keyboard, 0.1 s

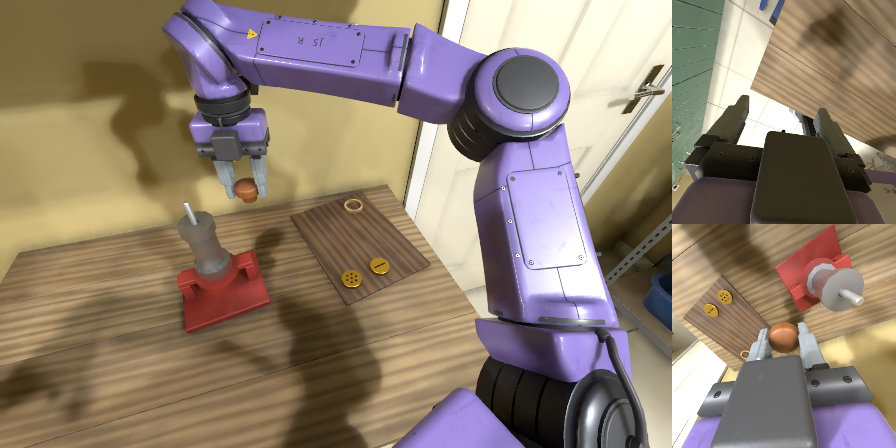R -146 299 395, 1 100 0, -100 1 -4, 40. L -542 325 15, 0 100 0, 82 0 57, 94. Base. Head -35 44. Camera 541, 0 70 72, 100 0 0

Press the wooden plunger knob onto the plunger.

R> a16 r13 s7 x10
